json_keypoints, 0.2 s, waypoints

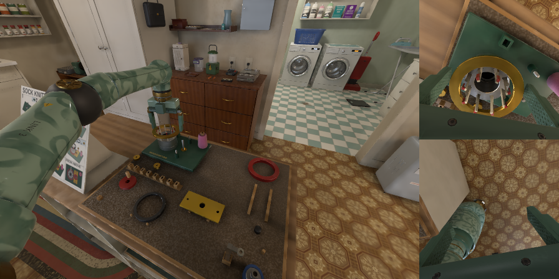R 402 -363 232, -1 0 -100, 0 -100 0, 110. L 635 427 111, -8 -2 -100, 25 -97 0, 109. Base. Camera 198 36 469, 73 33 -60, 41 -91 0
{"right": {"points": [403.3, -362.8, 352.4, 402.4, -297.7, 232.5, 402.0, -427.7, 232.4]}, "left": {"points": [644.8, 429.0, 230.6, 651.3, 363.9, 111.0, 618.9, 489.3, 111.1]}, "base": [0.0, 0.0, 0.000]}

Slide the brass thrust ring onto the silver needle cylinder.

{"right": {"points": [402.8, -363.1, 352.5, 401.9, -298.0, 232.6, 401.6, -428.0, 232.4]}, "left": {"points": [644.4, 428.8, 220.0, 649.7, 368.3, 100.3, 619.6, 484.5, 100.5]}, "base": [0.1, -0.1, 0.000]}
